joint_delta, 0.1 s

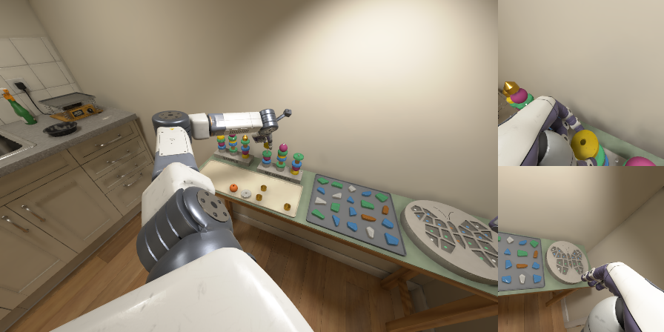R joints 116 15 -78 101 -98 101 -96, 477 31 424, 0 0 -100, 100 0 0, 96, tips 15 -12 123, 21 106 124, 4 106 125, -13 107 122, -28 104 102. L joints 38 89 -44 94 48 -73 109, 493 657 165, 33 -1 -94, -2 -100 0, 22, tips 15 -21 124, 15 -71 125, 7 -45 63, -10 -42 56, -22 -42 51. Torso joints 688. Base. Head 63 40. Camera 89 76 610, 35 68 -64, 89 -46 0

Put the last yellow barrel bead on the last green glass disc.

R500500500500500500500500 L486495490496489518517485t501487497i502512497m500500500r500500500l500500500 B500500500 E500500
